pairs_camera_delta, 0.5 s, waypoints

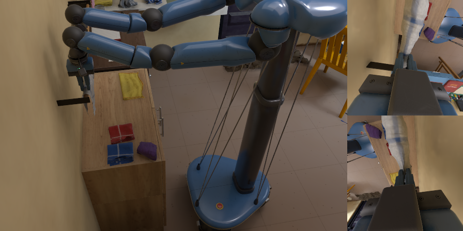R -382 -233 1404, -1 71 71, -98 12 -13, 8. L -352 -117 1288, -1 71 71, 98 -12 13, 14. Base. Camera 2124, 1 -71 -71

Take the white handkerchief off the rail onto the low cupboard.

R: position x=+1 y=-4 z=-4 grip=-3 | L: position x=+0 y=-6 z=-4 rotation rx=+0.0 ry=+0.1 rz=+0.0 grip=-6 | base forward=+0 left=+0 turn_left=+0.0
